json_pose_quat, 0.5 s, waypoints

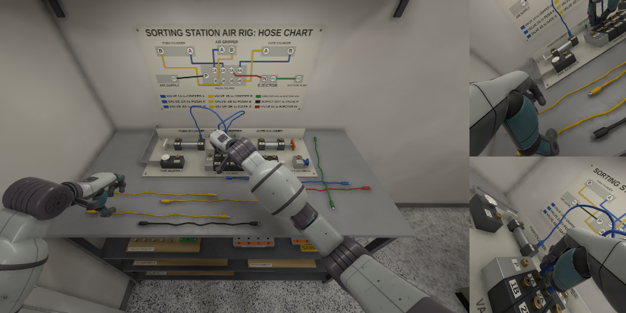R 761 69 81, 52 4 -85, 68 59 44, 0, tips 21 52 152, 35 74 157, 10 61 153. L 475 415 89, 6 0 -100, -100 1 -6, 35, tips 23 -20 140, 23 -96 141, 9 -54 93. Base. Head 0 45. Camera 116 -1 665, 71 0 -71, 0 -100 0
{"right": {"position": [0.761, 0.069, 0.081], "rotation": [0.231, 0.432, 0.860, 0.142], "gripper": 0.000, "thumb": [0.021, 0.052, 0.152], "index": [0.035, 0.074, 0.157], "middle": [0.010, 0.061, 0.153]}, "left": {"position": [0.475, 0.415, 0.089], "rotation": [0.019, -0.704, 0.710, -0.021], "gripper": 0.035, "thumb": [0.023, -0.020, 0.140], "index": [0.023, -0.096, 0.141], "middle": [0.009, -0.054, 0.093]}, "base": [0.000, 0.000, 0.000], "head": [-0.001, 0.785]}

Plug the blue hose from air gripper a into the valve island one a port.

{"right": {"position": [0.760, 0.069, 0.069], "rotation": [0.242, 0.432, 0.854, 0.161], "thumb": [0.027, 0.086, 0.135], "index": [0.029, 0.047, 0.146], "middle": [0.007, 0.047, 0.144]}, "left": {"position": [0.477, 0.416, 0.089], "thumb": [0.023, -0.019, 0.140]}}
